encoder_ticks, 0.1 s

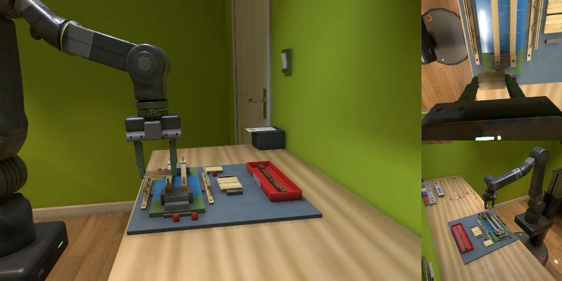R joints 9 21 89 0 70 -98, 476 -129 953, 0 0 -100, 100 0 0, 56. Torso joints 348. Base. Camera 529 -765 1148, 10 97 -21, 99 -11 -4
2146,2288,3060,2047,2841,928,56,348,0,0,2048

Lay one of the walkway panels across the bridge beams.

2080,2308,3039,2051,2843,991,46,348,0,0,2048
